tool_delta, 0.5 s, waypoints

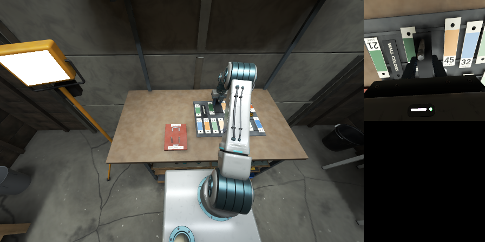R 266 721 688, 0 100 1, 100 0 3, 35. Base. Camera 795, 0 81 59, 100 0 0

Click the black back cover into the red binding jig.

R379348462501500500465 B500500500
